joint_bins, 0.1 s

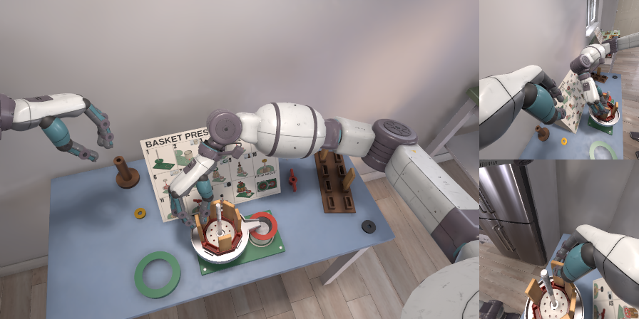R joints 96 24 -72 94 113 -69 -9, 585 153 242, -56 12 -82, 15 99 5, 4, tips 23 44 153, 30 70 154, 5 67 154. L joints 126 58 -84 81 131 -79 -28, 737 293 463, -26 -24 -94, -50 86 -8, 16, tips 22 -40 153, 30 -76 155, 6 -76 154. Torso joints 443. Base. Camera 248 231 1018, 48 -28 -83, -48 -88 3

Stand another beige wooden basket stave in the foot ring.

127 128 129 127 129 127 125 0 128 128 128 128 128 128 128 128 128 128 128 128 128 128 128 128 36 128 128 128 128 128 128 128 128 128 128 128 128 128
